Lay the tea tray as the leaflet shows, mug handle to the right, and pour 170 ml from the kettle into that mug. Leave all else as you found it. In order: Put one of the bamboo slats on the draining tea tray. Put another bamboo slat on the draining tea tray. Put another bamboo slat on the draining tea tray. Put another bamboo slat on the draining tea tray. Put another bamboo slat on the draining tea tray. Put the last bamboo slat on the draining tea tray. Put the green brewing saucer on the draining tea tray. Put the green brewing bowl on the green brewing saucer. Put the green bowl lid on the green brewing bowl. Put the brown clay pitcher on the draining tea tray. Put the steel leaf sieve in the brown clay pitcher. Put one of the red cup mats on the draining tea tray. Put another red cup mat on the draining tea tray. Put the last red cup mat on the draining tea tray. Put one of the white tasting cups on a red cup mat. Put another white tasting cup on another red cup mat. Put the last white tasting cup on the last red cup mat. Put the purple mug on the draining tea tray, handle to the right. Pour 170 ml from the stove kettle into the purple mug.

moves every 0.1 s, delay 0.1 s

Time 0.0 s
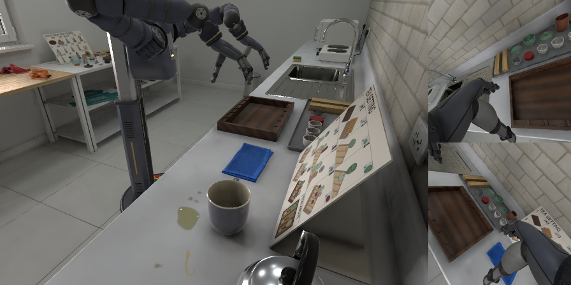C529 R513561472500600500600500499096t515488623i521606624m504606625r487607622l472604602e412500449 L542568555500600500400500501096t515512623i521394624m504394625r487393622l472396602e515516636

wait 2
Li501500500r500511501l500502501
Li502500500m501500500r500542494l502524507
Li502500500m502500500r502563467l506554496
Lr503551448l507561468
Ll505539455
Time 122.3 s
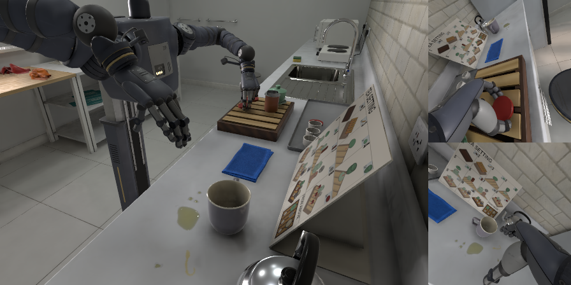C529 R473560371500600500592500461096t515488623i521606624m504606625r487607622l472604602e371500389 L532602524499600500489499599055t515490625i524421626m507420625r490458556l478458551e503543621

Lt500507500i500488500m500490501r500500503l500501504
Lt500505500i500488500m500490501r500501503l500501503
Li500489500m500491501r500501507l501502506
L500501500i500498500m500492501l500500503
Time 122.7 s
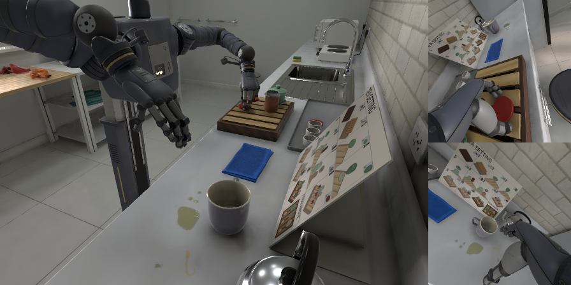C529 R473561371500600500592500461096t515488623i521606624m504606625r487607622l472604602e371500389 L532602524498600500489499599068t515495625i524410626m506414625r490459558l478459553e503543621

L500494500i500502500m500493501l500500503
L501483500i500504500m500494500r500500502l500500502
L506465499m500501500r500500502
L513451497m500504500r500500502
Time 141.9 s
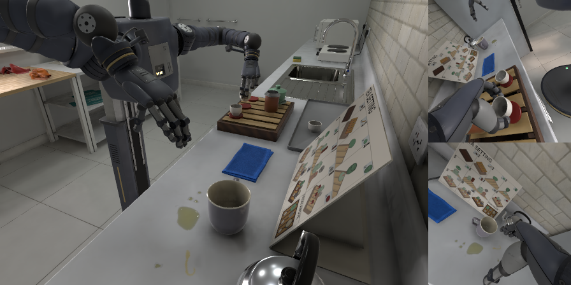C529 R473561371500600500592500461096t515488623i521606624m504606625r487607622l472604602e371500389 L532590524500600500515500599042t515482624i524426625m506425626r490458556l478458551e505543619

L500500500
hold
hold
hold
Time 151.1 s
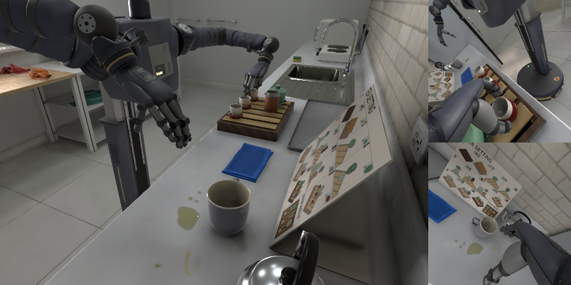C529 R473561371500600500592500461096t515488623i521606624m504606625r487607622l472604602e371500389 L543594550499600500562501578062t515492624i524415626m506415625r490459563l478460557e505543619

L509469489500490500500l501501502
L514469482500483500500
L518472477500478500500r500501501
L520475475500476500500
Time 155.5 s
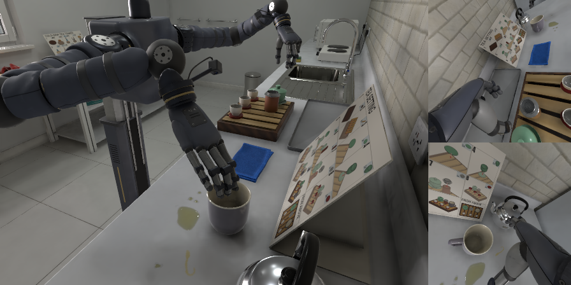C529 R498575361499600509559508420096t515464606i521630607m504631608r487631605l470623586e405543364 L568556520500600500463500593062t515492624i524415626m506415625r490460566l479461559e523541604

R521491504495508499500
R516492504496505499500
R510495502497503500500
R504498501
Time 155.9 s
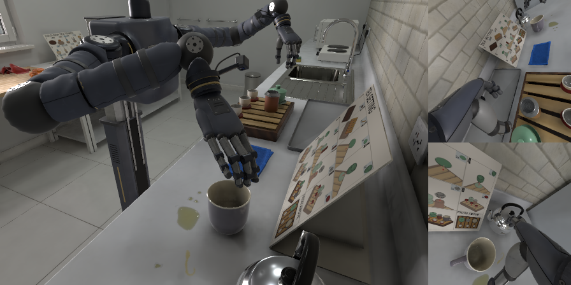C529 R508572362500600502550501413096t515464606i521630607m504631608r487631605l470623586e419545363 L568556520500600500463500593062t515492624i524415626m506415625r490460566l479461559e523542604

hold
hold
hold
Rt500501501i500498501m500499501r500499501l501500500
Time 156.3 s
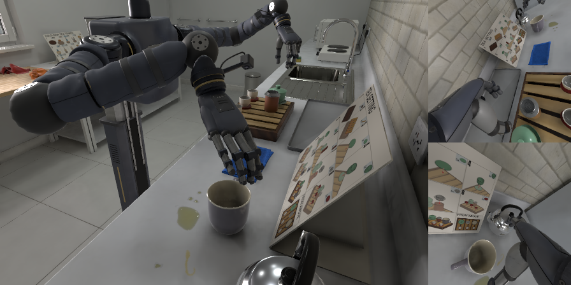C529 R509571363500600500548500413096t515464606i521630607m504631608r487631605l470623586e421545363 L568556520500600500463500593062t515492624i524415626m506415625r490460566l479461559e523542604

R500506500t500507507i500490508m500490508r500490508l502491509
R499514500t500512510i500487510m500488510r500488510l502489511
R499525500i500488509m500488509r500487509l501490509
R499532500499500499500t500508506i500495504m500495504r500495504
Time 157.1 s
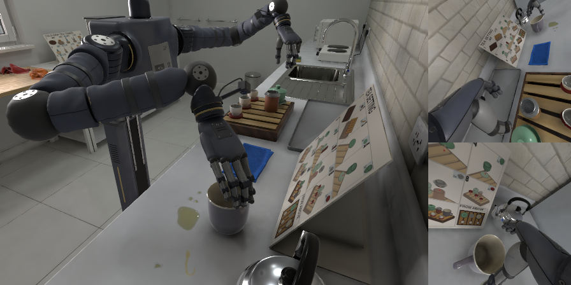C529 R508586362500600500549499413096t515479618i521614619m504615620r487615617l472611598e418549364 L568556520500600500463500593062t515492624i524415626m506415625r490460566l479461559e523542604

Rt500497499i500500501m500499501
Rt500505501i500497501m500498501
R500500500t500496499i500505498m500502500
R500504501i500502499
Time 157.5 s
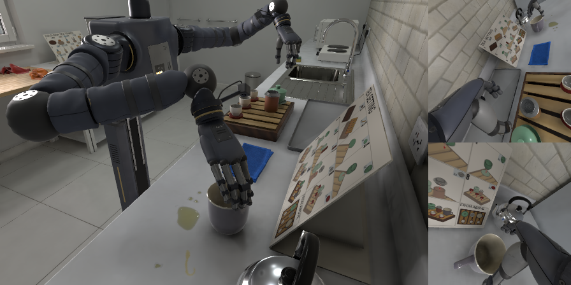C529 R508586362500600500549499413096t515482620i521610621m504612622r487614618l472611598e418549364 L568556520500600500463500593062t515492624i524415626m506415625r490460566l479461559e523542604

R500510502
R500516502
R500519500t500504502i500496502m500496502r500496503l500496503e498500500
R500516500t500512505i500488505m500488504r500488504l500490507e499500500
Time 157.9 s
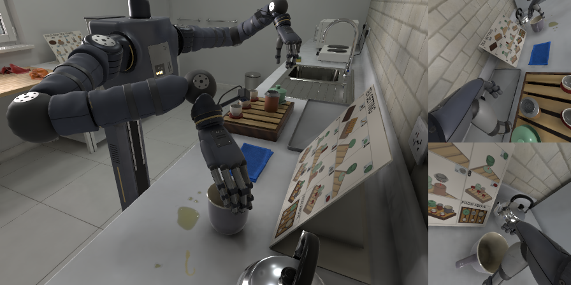C529 R508590363501600499549499413096t515481620i521613620m504613621r487614618l472611598e418550364 L568556520500600500463500593062t515492624i524415626m506415625r490460566l479461559e523542604

R500510500r500487503
Rt500510503i500490503m500490502r500488501l501491505
R499502500i500496501m500494500r500494500l501493504
Rt500496499i500497501m500495500r500495500l500497501
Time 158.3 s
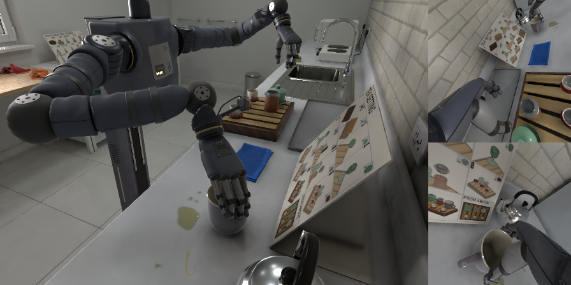C529 R509595363501600499549499413096t515491624i521603625m504601625r488600621l472601604e417550364 L568556520500600500463500593062t515492624i524415626m506415625r490460566l479461559e524542604

Rt500499500i500495501m500499500r500496500l500497501
Rt500514502i500489502m500497500
Rt501531504i500484503m500495501
Rt501534503i499484502m500492500
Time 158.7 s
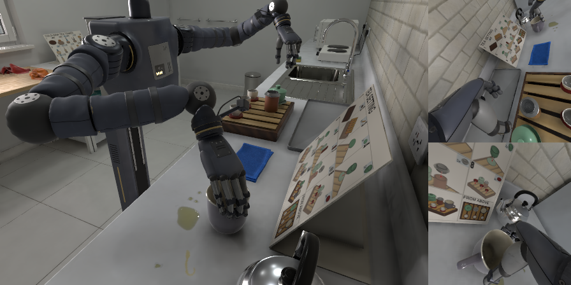C529 R508595363501600499549499413095t515489623i521599625m504598625r488595621l473593608e417550364 L568556520500600500463500593062t515492624i524415626m506415625r490460566l479461559e524542604

Rt501533503i499479501m500486499r500498500l499502499
R500500499t501533503i499477501r500495500l499499500
R501493500
R502485504500498500500i499480501r500495501
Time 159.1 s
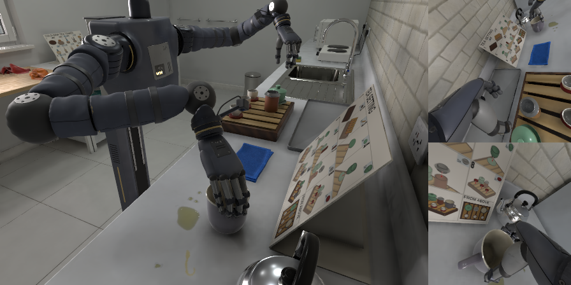C529 R508595363500600499549499413090t515493624i521598625m504597625r488593621l473590609e417550364 L568556520500600500463500593062t515492624i524415626m506415625r490460566l479461559e524542604

R507483519500488500500
R512485535500477500500
R515488545500469500500
R516491548500466500500m501487500r501497500
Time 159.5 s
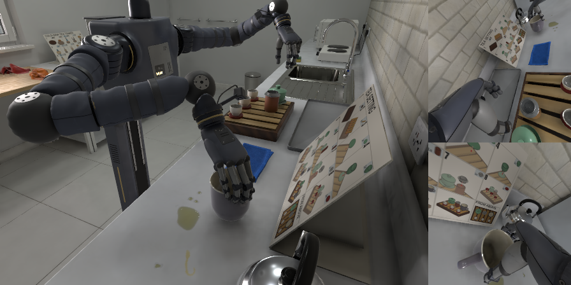C529 R511590371500600500563500423090t515492624i521598625m504597625r487592622l473587610e419550364 L568556520500600500463500593062t515492624i524415626m506415625r490460566l479461559e524542604

R516493548500466500500
R516493548501466500500
R516492549501466499500e516501501
R516492549501466499500e521500502
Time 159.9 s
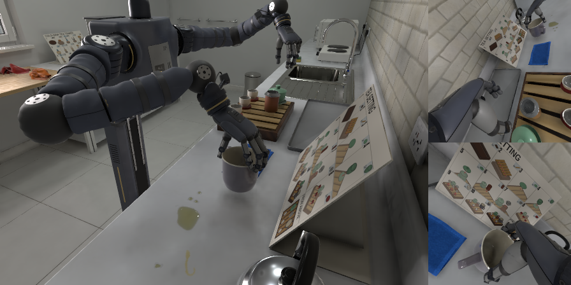C529 R518587392500600499593500464090t515492624i522598625m504598625r488592622l473587610e424551364 L568556520500600500463500593062t515492624i524415626m506415625r490460566l479461559e524542604

R516492549500466500500e526501503
R516493549500466500500
R516493549501466500500
R516493549501466500500
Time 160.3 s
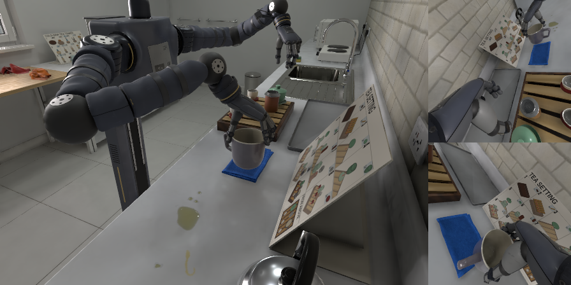C529 R525584413500600499599500515090t515493624i522598625m504598625r488592622l473587610e435552366 L568556520500600500463500593062t515492624i524415626m506415625r490460566l479461559e524542604

R516492548500466499500
R516493549500466500500
R516493549500466500500
R516492549501466500500
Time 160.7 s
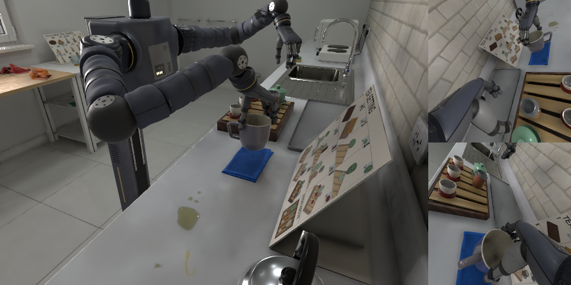C529 R531582435500600500578500562090t515493624i522598625m504598625r488592622l473588610e453554372 L568556520500600500463500593062t515492624i524415626m506415625r490460566l479461559e524542604

R516493548501466500500e546498530
R516493548500466499500
R516492547500466499500
R515493548501466500500
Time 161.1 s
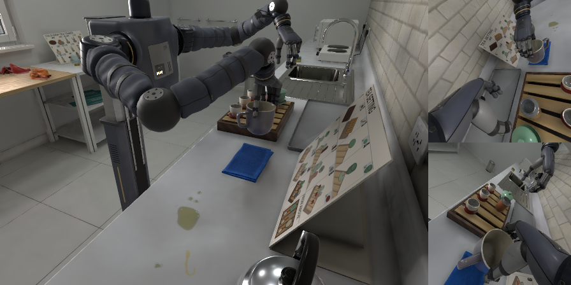C529 R538579456500600500537500593090t515493624i522598625m504598625r488592622l473588610e473553386 L568556520500600500463500593062t515492624i524415626m506415625r490460566l479461559e523541604

R515493548501466499500
R516493547500466499500
R515494544500468499500e534483561
R512499540500472500500t499534503e526477557
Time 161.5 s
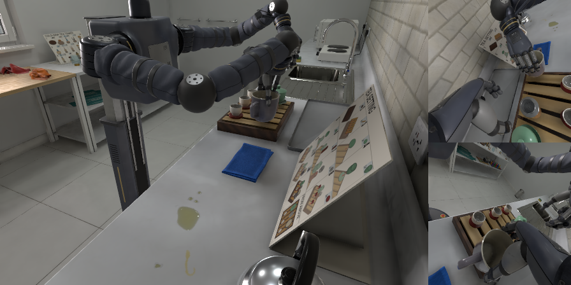C529 R545576477500600501486499599090t515493624i522598625m504598625r488592622l473588610e491550409 L568556520500600500463500593062t515492624i524415626m506415625r490460566l479461559e523541604

R508506527500483500500e514481537
R504511512500494499500e505490514
R501509501e501496501
hold
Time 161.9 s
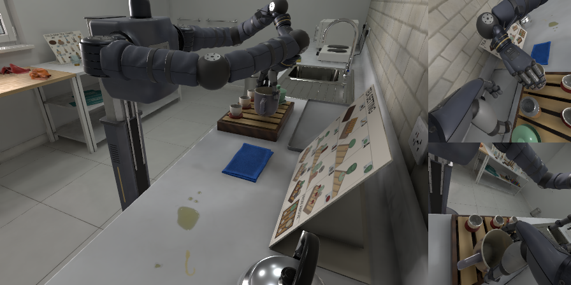C529 R549579490499600501459499591091t515492624i522598625m504598625r488592622l473588609e498543426 L568556521500600500463500593062t515492624i524415626m506415625r490460566l479461559e523541604

hold
R500499501500500500500
hold
hold
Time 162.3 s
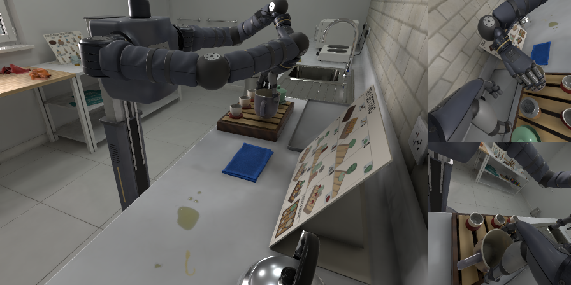C529 R549580490499600501459499591091t514492624i522598625m504598625r488592622l473588609e498543426 L568556520500600500463500593062t515492624i524415626m506415625r490460566l479461559e523541604

hold
hold
R499498499
Rt501534503i498479502m501486500r500497500
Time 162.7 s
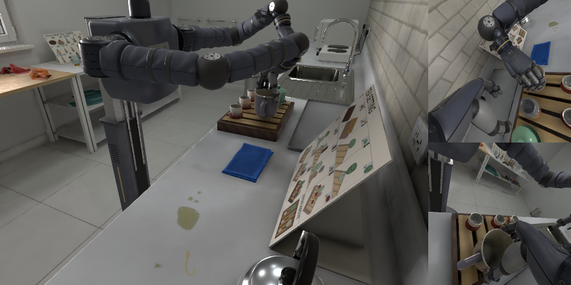C529 R549580490499600501459499591091t514492624i522598625m504598625r488592622l473589609e498543426 L568556520500600500463500593062t515492624i524415626m506415625r490460566l479461559e523541604

hold
hold
R498502500499500499500
R497506501499499498500e498499495
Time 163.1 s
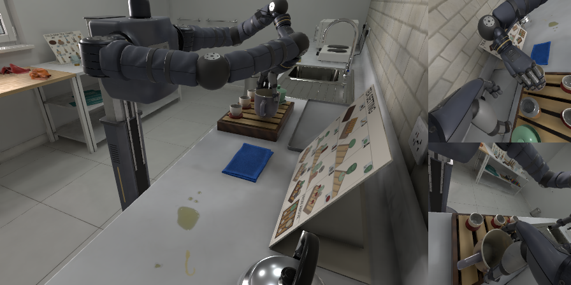C529 R549580489499600501459499591091t515492624i521598625m504598625r487592622l473589609e498543426 L568556520500600500463500593062t515492624i524415626m506415625r490460566l479461559e523541604

R497509501e498499495
R499508500t500525503i498484501m501490500r501498500e499497497
R499506499t500508502i499495501m500496500r500499500l500501500e500496498
R500503499t500499500i500501500m500501500r500501500e499496498
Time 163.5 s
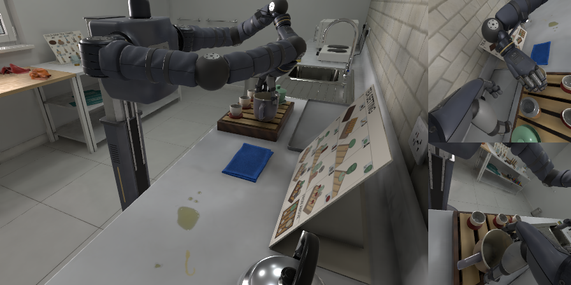C529 R548584490501600500458500591091t515492624i521598625m504598625r487592622l473589609e498543424 L568556520500600500463500593062t515492624i524415626m506415625r490460566l479461559e524542604

Rt500498499i500502500m500502500r500502500l500502499e499499499 L499500500
R499500500t500497498i500503500m500503500r500504500l500503499
Rt500497498i500503500m500504500r500505500l500504498
Rt500490494i500513495m500513496r500516497l499514494
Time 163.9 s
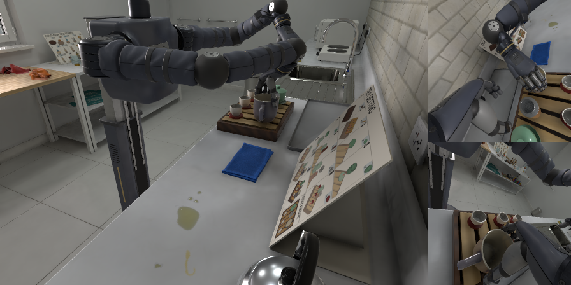C529 R548584490501600500459500591096t515489623i521602624m504600625r487595622l473591609e498542424 L568556520500600500463500593062t515492624i524415626m506415625r490460566l479461559e523542604

Rt500492496i500511495r500517496l500514492
Rt500496498i500507497
R500498500t501500500
R500491500t500501501l499509494e500489499
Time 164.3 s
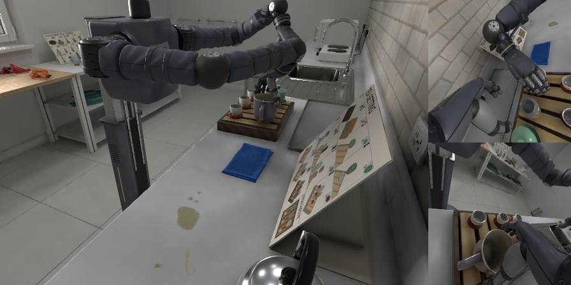C529 R548584490501600500459500591096t515480618i521613620m504612622r487612618l473603603e498542424 L568556520500600500463500593062t515492624i524415626m506415625r490460566l479461559e523542604

R500482497500501500500e499483496
R499472483501505499500
R497467467503510498500l499502499
R495477448505516497500t500499500
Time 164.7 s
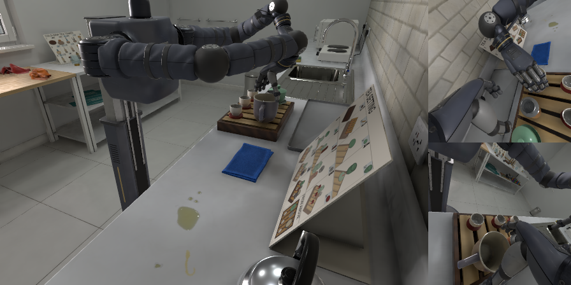C529 R548577487502600501461500592096t515481619i521613620m504613621r487613618l472611598e497536420 L568556520500600500463500593062t515492624i524415626m506415625r490460566l479461559e523541604

R495488436507522497500
R494495431508524497500e456509435
R494497431508524496500e451508442
R494496433508525496500e449508450
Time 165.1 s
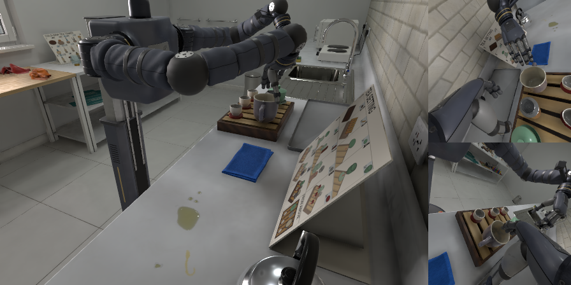C529 R547570462508599509490492599096t515480619i521613620m504613621r487613618l471611598e483538394 L568556520500600500463500593062t515492624i524415626m506415625r490460566l479461559e523542604

R494496433508525497500e448508458
R494497432507524497500e450506466
R495497432507524496500e450507472
R495497433507524496500e454506478
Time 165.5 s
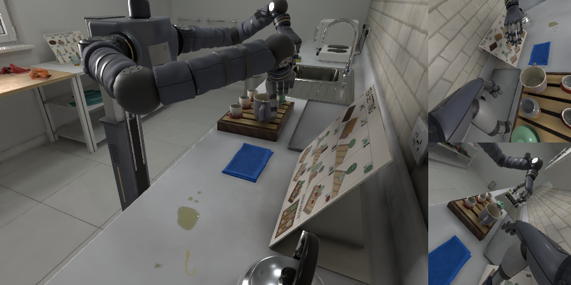C529 R545568432518597516526480594096t515480619i521613620m504613621r487613618l471611598e460541375 L568556520500600500463500593062t515492624i524415626m506415625r490460566l479461559e523542604

R494497433507524497500e454503482
R494496433507524497500
R495496433507524496500
R495496434508525496500
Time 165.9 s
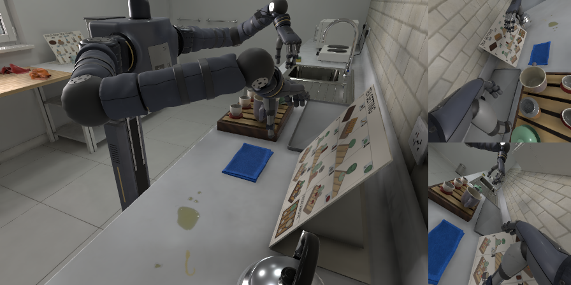C529 R543567403529594518557468576096t515480619i521613620m504613621r487613618l471611598e441543366 L568556520500600500463500593062t515492624i524415626m506415625r490460566l479461559e524542604

R494497433508525496500e469501495
R494497433507524496500e473499497
R495497434507524496500e480500498
R495497435507525497500e484500499
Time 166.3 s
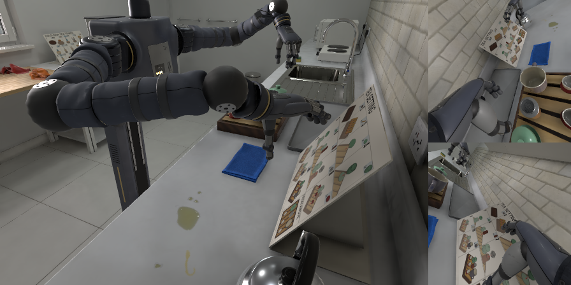C529 R542565373541590515577456546096t515480619i521613620m504613621r487613618l471611598e428544364 L568556520500600500463500593062t515492624i524415626m506415625r490460566l479461559e523541604

R495496434507525497500e489498499
R495496434507524496500e492498500
R495497434507524496500
R496496434507525496500
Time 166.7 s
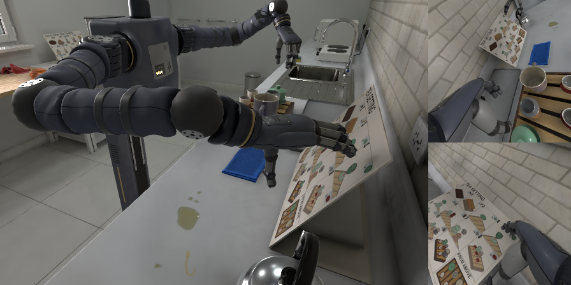C529 R540564344550586509585449509096t515480619i521613620m504613621r487613618l471611598e423544363 L568556520500600500463500593062t515492624i524415626m506415625r490460566l479461559e523542604

R496497436507525496500
R496498439506523496500
R497501446505520497500
R499508466503513499500
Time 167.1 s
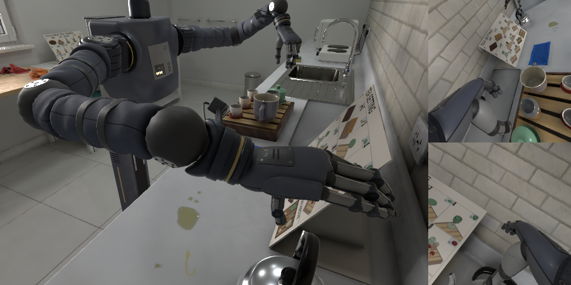C529 R539562315557582499579445473096t515480619i521613620m504613621r487613618l471611598e426544363 L568556520500600500463500593062t515492624i524415626m506415625r490460566l479461559e523542604

R500514485e508502501
R500511496499501500500
hold
hold
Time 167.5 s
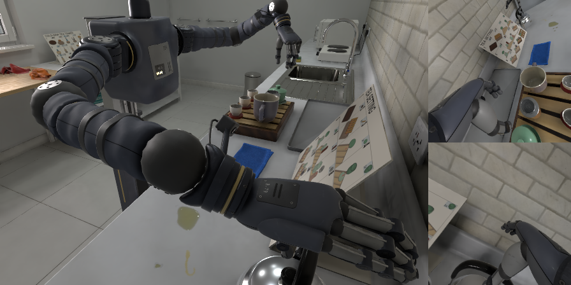C529 R538566305557582494575445462096t515480619i521613620m504613621r487613618l471611598e430545364 L568556520500600500463500593062t515492624i524415626m506415625r490460566l479461559e523542604

R501499501500500500500
R501500500
Rt518510503i501505497m500503500r500501500
Rt549541500i502516490m500510498r500507498l499501499
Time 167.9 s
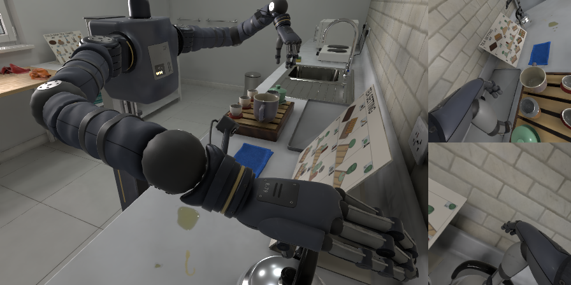C529 R538566305557582494575445462096t515480619i521613620m504613621r487613618l471611598e430545364 L568556520500600500463500593062t515492624i524415626m506415625r490460566l479461559e523542604

Rt561573483i504521486m500527491r498513494l496504496
Rt538594462i504521484m501531486r496523487l492508493
Rt496586455m501524487r496519488l491509491
Rt476555470i502507493m501512491r497514489
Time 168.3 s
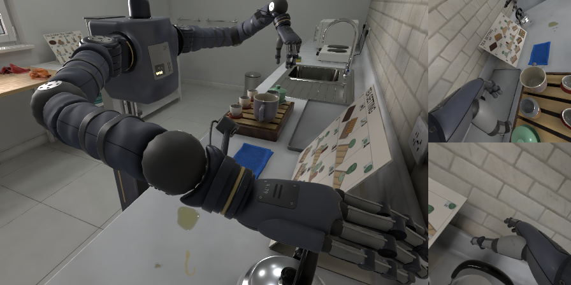C529 R538566305557582494575445462073t581549605i525634607m504639614r485628612l467615594e430545364 L568556520500600500463500593062t515492624i524415626m506415625r490460566l479461559e523542604

Rt484520489i501504496m500507494r499507493l497503496
Rt492505499i500494504m500500499r500503497l498503496
Rt500499501i498471513m500481512r501491506l499501498
Rt502497502i497450510m500453516r502467515l502484508
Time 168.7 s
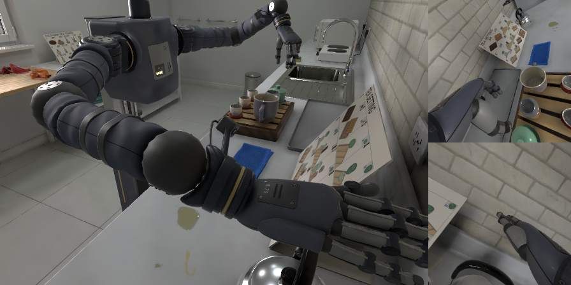C529 R538566305557582494575445462031t561600577i526640601m505652604r483643600l461620589e430545364 L568556520500600500463500593062t515492624i524415626m506415625r490460566l479461559e523542604

Rt502497503i498453500m500444505r503447509l505463509
Rt503496503i499469492m500455495r503451497l506454500
Rr502472493l504469494
Rm500492496r501490496l502487495
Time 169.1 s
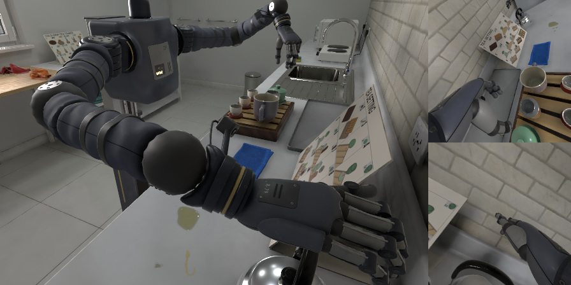C529 R538566305557582494575445462000t563597580i524585608m505592615r486590612l466584598e430545364 L568556520500600500463500593062t515492624i524415626m506415625r490460566l479461559e523542604

Rt501499500r500496498l501495497
R500500501
R499506502
R499514504
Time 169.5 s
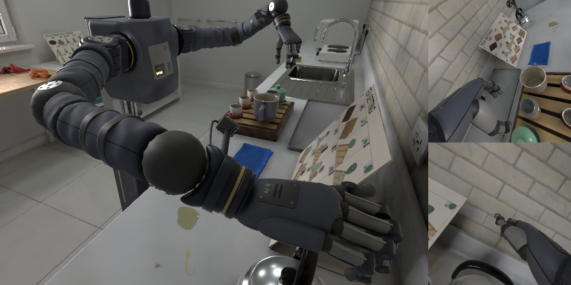C529 R538566305557582494575445462000t564596580i523580605m505584611r487579606l468569592e430545364 L568556520500600500463500593062t515492624i524415626m506415625r490460566l479461559e523542604

R498524507
R498532509
R498534508
R498531508
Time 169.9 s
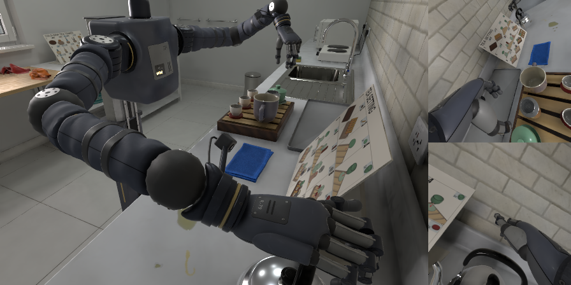C529 R538576308557582494575445462000t564595580i523580605m505584611r487578606l469569591e427549364 L568556520500600500463500593062t515492624i524415626m506415625r490460566l479461559e523542604

R494523508
R489514507
R487507506
R488503505
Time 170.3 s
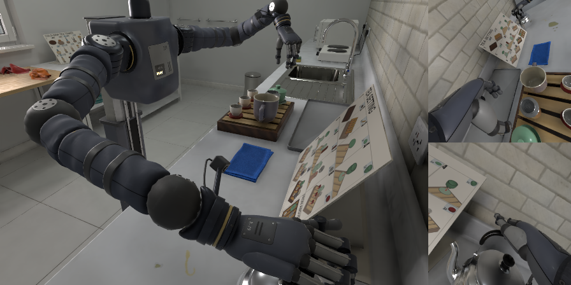C529 R535587311557582494575445462000t564595580i523580605m505584611r487578606l469569591e423553364 L568556520500600500463500593062t515492624i524415626m506415625r490460566l479461559e523542604

R493501503
hold
hold
Ri499489494m500488494r501488494
